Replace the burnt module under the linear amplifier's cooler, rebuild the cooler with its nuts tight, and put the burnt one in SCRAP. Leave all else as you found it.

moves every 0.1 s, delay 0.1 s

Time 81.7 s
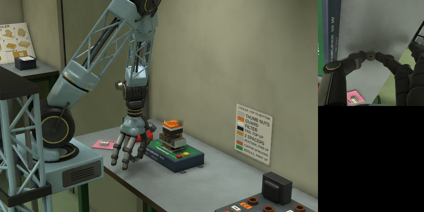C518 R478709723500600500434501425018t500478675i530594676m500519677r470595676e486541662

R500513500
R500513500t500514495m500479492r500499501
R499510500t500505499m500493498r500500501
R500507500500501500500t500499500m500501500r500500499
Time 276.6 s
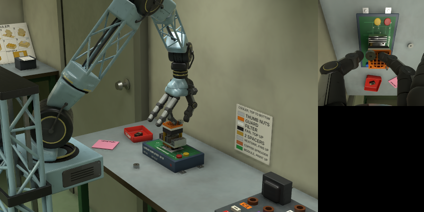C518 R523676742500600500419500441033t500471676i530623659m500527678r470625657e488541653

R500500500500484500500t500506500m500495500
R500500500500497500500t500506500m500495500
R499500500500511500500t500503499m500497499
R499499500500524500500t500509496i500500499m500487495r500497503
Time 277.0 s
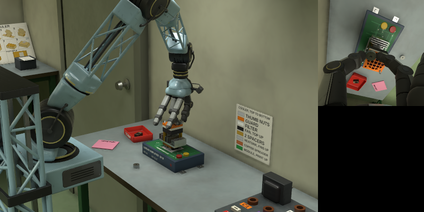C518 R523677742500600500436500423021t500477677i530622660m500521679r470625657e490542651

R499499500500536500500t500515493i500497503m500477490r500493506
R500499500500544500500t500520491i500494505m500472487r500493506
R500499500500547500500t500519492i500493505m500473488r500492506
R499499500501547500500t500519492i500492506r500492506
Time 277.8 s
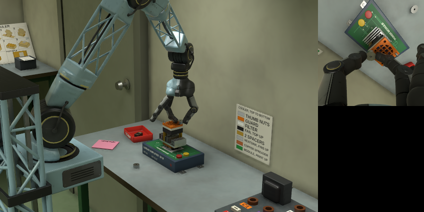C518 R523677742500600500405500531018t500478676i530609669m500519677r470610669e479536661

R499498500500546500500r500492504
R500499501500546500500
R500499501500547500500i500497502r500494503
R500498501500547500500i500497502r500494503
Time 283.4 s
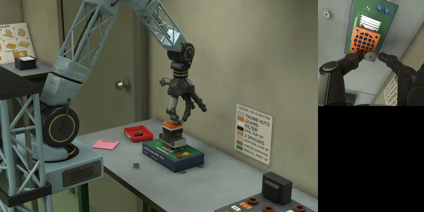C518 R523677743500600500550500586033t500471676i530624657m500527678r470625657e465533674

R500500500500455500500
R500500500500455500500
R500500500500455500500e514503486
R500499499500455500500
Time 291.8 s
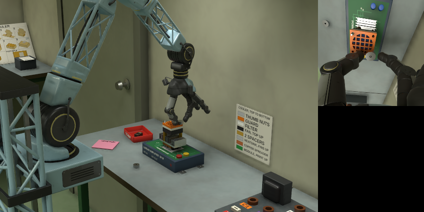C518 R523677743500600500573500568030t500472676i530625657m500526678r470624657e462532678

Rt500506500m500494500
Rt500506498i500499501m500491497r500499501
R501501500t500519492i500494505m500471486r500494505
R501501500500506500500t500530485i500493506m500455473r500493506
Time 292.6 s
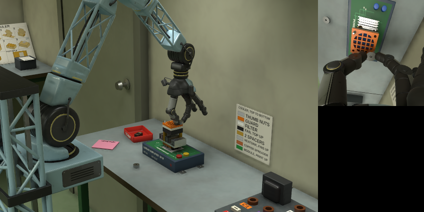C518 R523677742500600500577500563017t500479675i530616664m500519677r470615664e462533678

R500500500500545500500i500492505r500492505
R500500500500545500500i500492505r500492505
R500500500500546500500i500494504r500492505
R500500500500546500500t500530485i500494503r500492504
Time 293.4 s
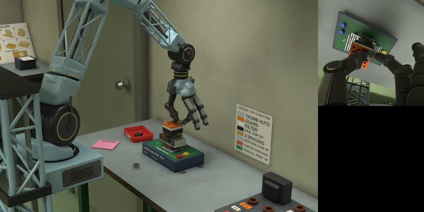C518 R523677742500600501577501436017t500479675i530600674m500519677r470597675e452533687

R499500499500546500500
R499500499500548500500i500497501
R499501500500548500500
R499501500500547500500t500527487i500499501m500458477
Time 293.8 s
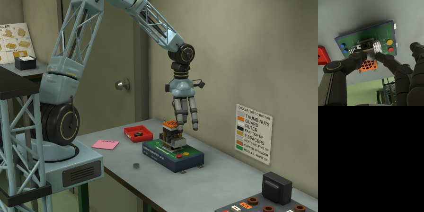C518 R523677742500600500509500400017t500479675i530595675m500519677r470594676e446535694

R499500500500536500500t500513495m500479492
R499500500499519500500t500499500i500501499m500499500
R499501500500508500500m500499500
Rm500500499
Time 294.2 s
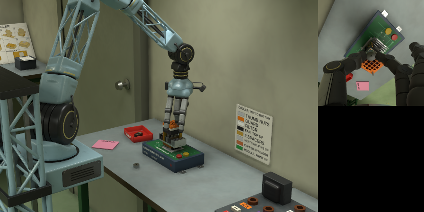C518 R523677742500600500466500406021t500477676i530595676m500521678r470594677e443535697

Rt500500499i500501500
Rt500499500m500501500
Rt500495500i500505498m500505500r500506497
Rt500494500i500515492m500506500r500517491
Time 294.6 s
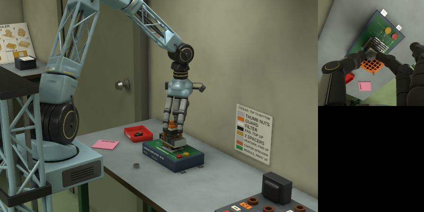C518 R523677742500600500465500406025t500475675i530597675m500522678r470595676e443535697

R500500500i500517490m500507500r500517491
R500500500500498500500t500498500i500516490m500503500r500516490
R500499500500488500500i500513490m500500501r500514490
R501499500500476500500i500510492r500511491
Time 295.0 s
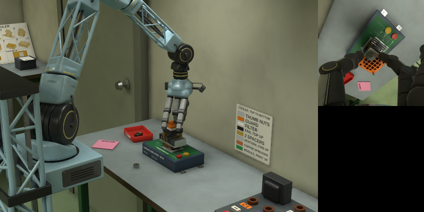C518 R522677743500600500468500405035t500470675i530615664m500528678r470614666e443535697

R501498499500465500500i500507494m500499500r500508493
R500499499500458500500
R500499500500454500500
R501499500500453500500i500501499
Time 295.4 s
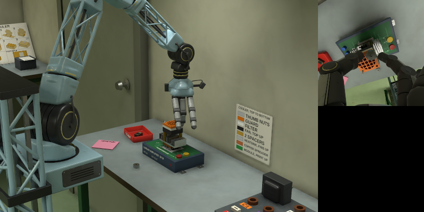C518 R523677742500600500532500405034t500470675i530624657m500527678r470624657e448534692

R501499500500454500500
R500499500500454500500
R500499500500454500500
R500500500500454500500
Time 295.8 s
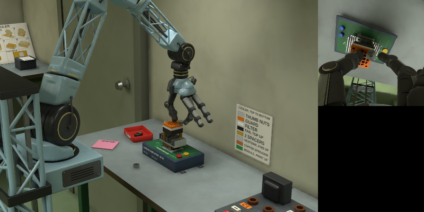C518 R523676743500600500581500442034t500470675i530624657m500527678r470625657e452533688

R500500500500454500500
R500501500500454500500
R500501500501454500500
R500501500501455500500t500501500m500499500
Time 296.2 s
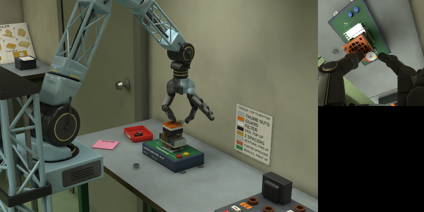C518 R523677743500600500600500509034t500470675i530624657m500527678r470625657e456533683

R500500499500462500500t500504500m500495500
R500500500500471500500t500508500m500492500
R500500500500484500500t500509500m500495500
Rt500504500m500495500
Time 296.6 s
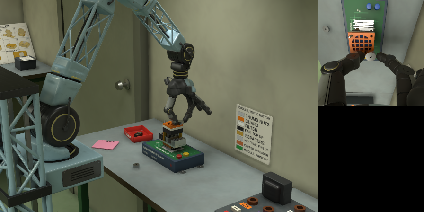C518 R523677743500600500581500558022t500476676i530624657m500521678r470625657e461532679

Rt500505498i500499501m500491497r500499501
Rt500518492i500497503m500470486r500494505
R501501500500507500500t500530485i500494505m500454473r500493506
R500500500500515500500t500534482i500492506m500451468r500492506
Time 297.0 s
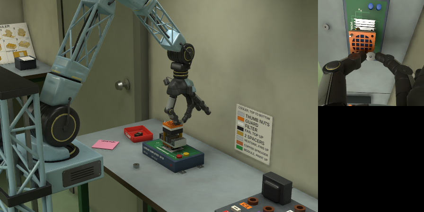C518 R523677743500600500583500555017t500478675i530622659m500518677r470620661e461532679

R500500500500528500500t500534482i500492506m500450468r500492506
R500500500500540500500i500492506r500492506
R500500500500546500500i500492505r500492505
R500501500500545500500i500492505r500492505
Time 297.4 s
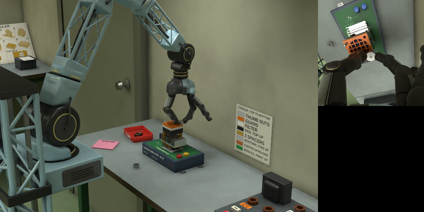C518 R523677743500600500600500505017t500478674i530611667m500519677r470610668e457533683

R500500500500531500500i500492505r500492505
R500500499500513500500i500493504r500492505
Ri500493504r500492504
Ri500493504r500494503
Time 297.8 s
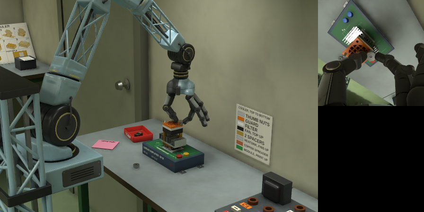C518 R523677743500600500598500478017t500479674i530602672m500519677r470600674e455533685

Ri500494503r500495502
R500500500500504500500i500494503r500496502
R500500500500507500500
R500500500500509500500
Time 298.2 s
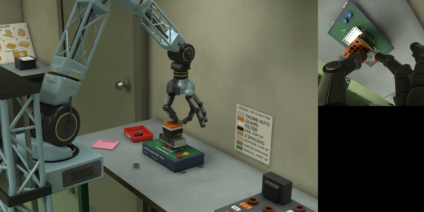C518 R523677743500600500597500474017t500479674i530595676m500519677r470595676e455533685

R500500500500509500500
R500501499500507500500
hold
R500501498
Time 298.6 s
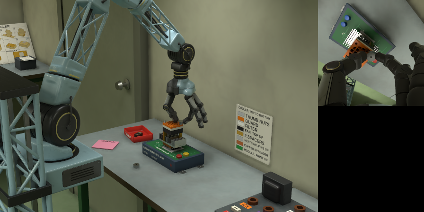C518 R523677743500600500594500467017t500479674i530595676m500519677r470595676e454533685

hold
Rt500528486m500455473
Rt500512496m500479492
R500500498t500499500m500499500
Rm500501500
hold
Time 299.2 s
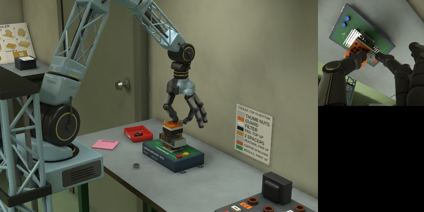C518 R523677743500600500594500466019t500477675i530595676m500520678r470595676e454533685

Rt500500499m500500499
Rt500499499m500501499
Rt500494500i500507497m500506499r500507497
Rt500491501i500518490m500509500r500517491
Rt500491501i500520488m500507500r500517490
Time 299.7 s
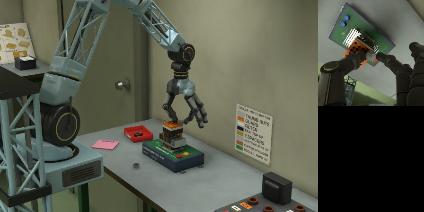C518 R523677742500600500594500466029t500473674i530599674m500525677r470599675e454533685

Rt500496501i500518488m500503501r500515490
Rt500500501i500512491r500513490
Ri500509493r500511491
Rr500508494
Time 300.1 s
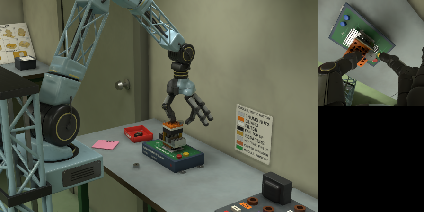C518 R523677742500600500594500466039t500468676i530620661m500530678r470618662e454533685

Ri500503497
Rr500502498
Ri500501499
hold
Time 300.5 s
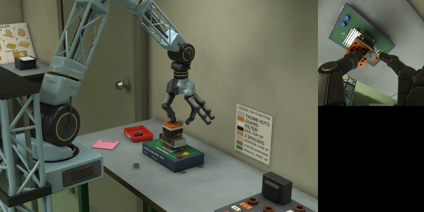C518 R523677742500600500594500466038t500468676i530624658m500530678r470624657e454533685

R500495500
R500489500
R499481499500499500500
R499476499500497500500
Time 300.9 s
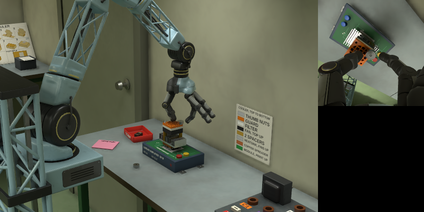C518 R523674742500600500594500466038t500468676i530625657m500530678r470624657e453531683

R497481498500490500500
R493492497500481500500
R489501496500469500500
R485505494499460500500
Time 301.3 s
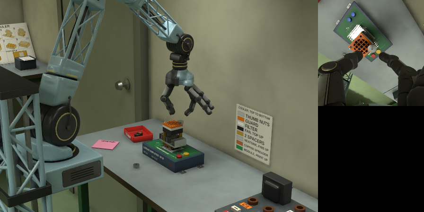C518 R521667742500600500599500487038t500468676i530625657m500530678r470624657e451529678

R484506492499455500500
R484506492500454500500
R483506492500454500500
R483507493500454500500
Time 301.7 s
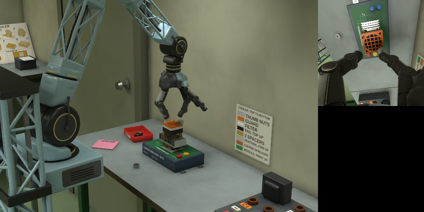C518 R515670739500600500589500545038t500468676i530625657m500530678r470624657e451527674

R483507493500455500500
R484506493500455500500
R484506492499454500500
R484507493499454500500
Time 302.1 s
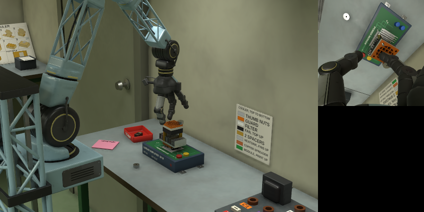C518 R507673736501600500540500592038t500468676i530625657m500530678r470625657e451525669

R484507493500455501500
R483506492500455501500
R484506492500454500500
R483507493500454500500
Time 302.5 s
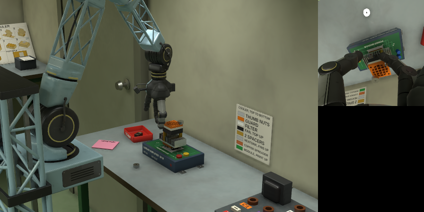C518 R499676732500600500463500593038t500468676i530625657m500530678r470625657e452524664

R484507493500455500500
R484507492500454500500
R483507492499453500500
R483507493499452500500
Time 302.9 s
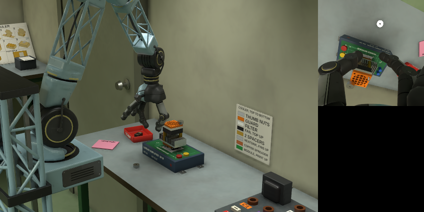C518 R492679729500600500411500546038t500468676i530625657m500530678r470625657e453524660

R482507493500452500500
R482508492500452500500
R482511491500451500500
R483520492500453501500
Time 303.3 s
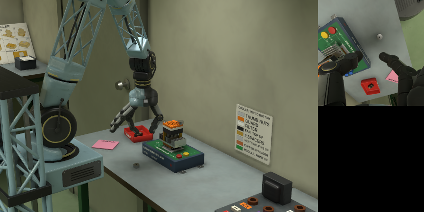C518 R485682726501600500401501483038t500468676i530625657m500530678r470625657e454524658

R486533494500459501500
R489543496500469500500
R493545498500483500500
R497538499500493500500
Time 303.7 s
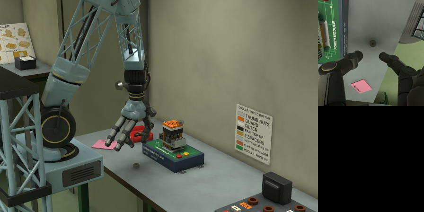C518 R478698723500600500432500427038t500468676i530625657m500530678r470625657e468531665

R499527499
R500516499
R500506499
R500501500
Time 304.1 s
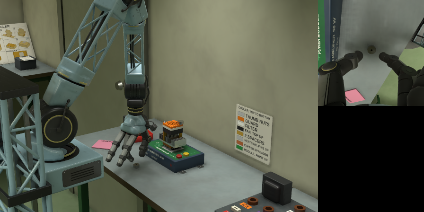C518 R478709723500600500434500425038t500468676i530625657m500530678r470625657e473535671

hold
hold
R499505499500503500500
R498510499500506500500
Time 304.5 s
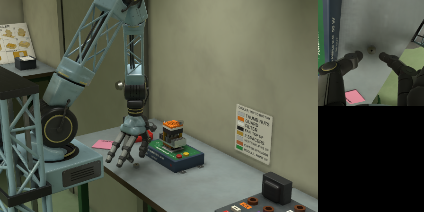C518 R478709723500600500433500426038t500468676i530625657m500530678r470625657e472536672

R498514500
R499516500t500502500m500498500
R500514499t500505500m500494500
R500508500t500508500m500491500
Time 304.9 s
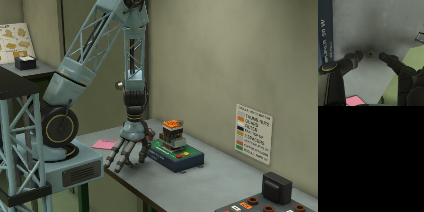C518 R477715723500600500430500428036t500469676i530625657m500529678r470625657e473538677

R500503500t500510500m500489500
R500501500t500504499i500499501m500494498r500499501
Rt500510496i500495505m500484494r500495504
Rt500516494i500493506m500476490r500493506
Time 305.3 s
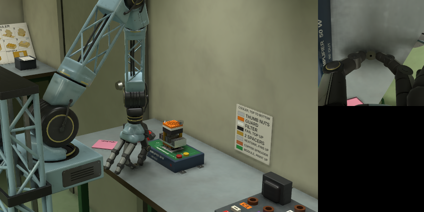C518 R477717723500600500430500429020t500477675i530623658m500520677r470623658e474539680

Rt500517494i500493506m500476490r500492506
Ri500492506r500492506
Ri500492506m500476490r500492506
Ri500492506r500492505
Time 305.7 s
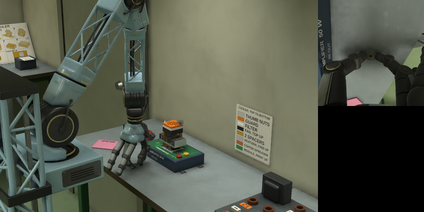C518 R477717723500600500430500429018t500478675i530614666m500519677r470613666e474539680

Ri500492505r500492505
Ri500492505r500492505
R500499500r500492504
R500494500i500494503r500492504
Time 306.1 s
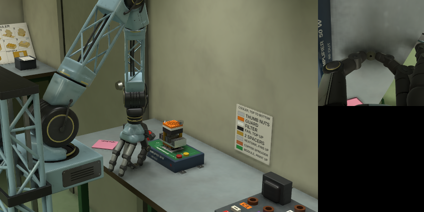C518 R477717723500600500430500429018t500478675i530605672m500519677r470605671e474539680

R500487500r500493504
R500478499
R501470499i500496502r500496502
R502459500e478478466
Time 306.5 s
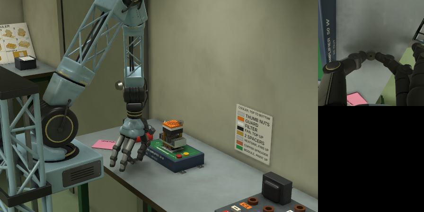C518 R477708723500600500430500429018t500478675i530600674m500519677r470596675e471534671

R504449503500499500500
R511447511500496500500i500497501
R522450519500492500500
R533458528500488501500
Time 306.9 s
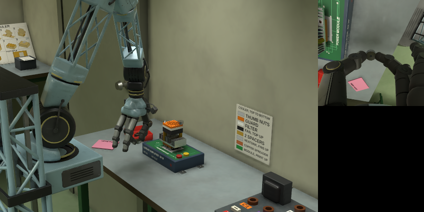C518 R482685727501600500435501424018t500478675i530595676m500519677r470595676e461526656

R538464533499487501500
R539469533500487500500
R536472531500487500500e528512496
R529478525500490500500e532515494
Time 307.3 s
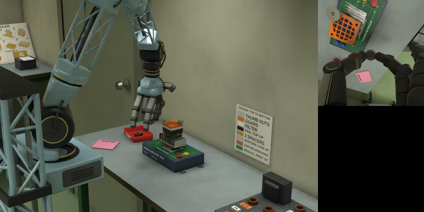C518 R496672739500600500449500414018t500478675i530595676m500519677r470595676e466528655

R523486519501493500500e529514494
R514496512501495499500e523512496
R507504506e516510499
R503506502500499500500
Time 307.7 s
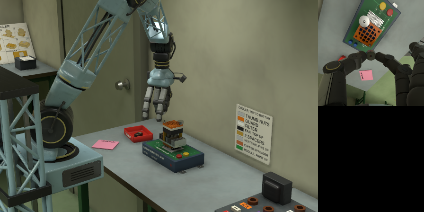C518 R505668746500600500458500409018t500478675i530595676m500519677r470595676e480535653

hold
hold
hold
R503507499e509505497
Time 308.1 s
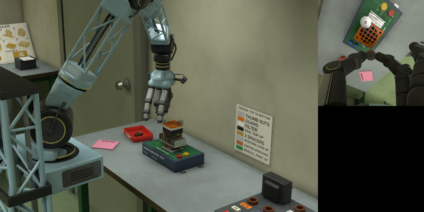C518 R505669746500600500458500409018t500478675i530595676m500519677r470595676e480535653

R505513498e518511496
R504514498e516510498
R501512499e509506501
R499510500e505503503
